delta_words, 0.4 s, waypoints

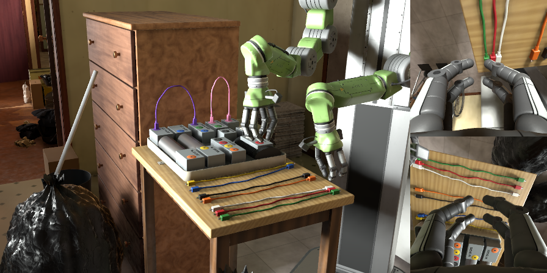R 168 426 1298, 7 99 -9, -79 0 -62, 14, tips 18 -15 147, 18 15 146, -18 15 147, -18 -15 147. L 403 549 1308, 26 96 6, -25 1 97, 16, tips 18 16 146, 18 -16 147, -18 -16 147, -18 16 147. Base. Camera 636, 0 31 95, 100 0 0

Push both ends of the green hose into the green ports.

R left 39 near 18 tipnear 1 ccw 8t500500500i500501500m500500500r500500500 L right 24 down 27 away 33 tipaway 5 ccw 13 tipright 13 close 1t500500500i500500500m500500500r500501500 B500500500
